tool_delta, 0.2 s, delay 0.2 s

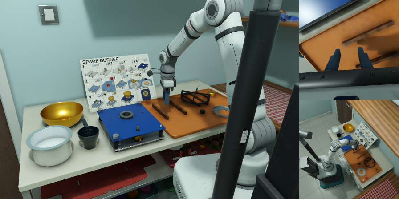R 96 475 1017, 0 100 -1, -12 1 99, 40. Base. Camera 585, 1 42 91, 100 -3 0

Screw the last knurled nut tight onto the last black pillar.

R392507510500500482500 B500500500
